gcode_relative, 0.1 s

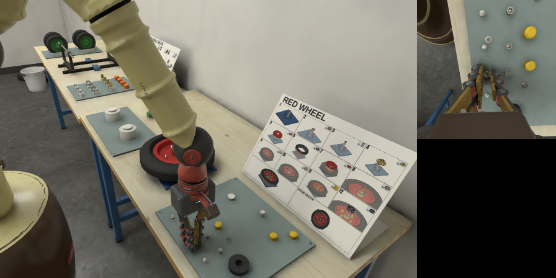R 532 -93 21, 0 0 -100, 92 38 0, 12. Base. Camera 461 -579 612, 18 84 -52, 98 -19 3

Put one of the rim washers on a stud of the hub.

G91 G1 X0.0 Y0.0 Z0.0 A0.0 B0.0 C0.0 S9.1
